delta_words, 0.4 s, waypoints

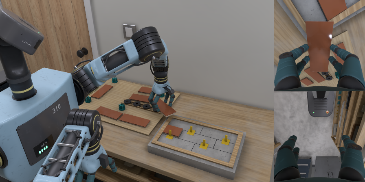R -161 621 526, 0 100 0, 48 0 88, 112, tips 19 -66 131, 19 66 131, -19 66 131, -19 -66 131. L 69 727 1059, 0 100 1, -87 0 -50, 52, tips 19 34 130, 19 -35 131, -19 -34 131, -19 34 131. Base. Camera 832, -4 52 86, 100 7 0

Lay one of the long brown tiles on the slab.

R tipaway 0 L right 98 near 128 ccw 25 tipright 1 close 15t500484497i500525494m500526493r500475494 B500500500
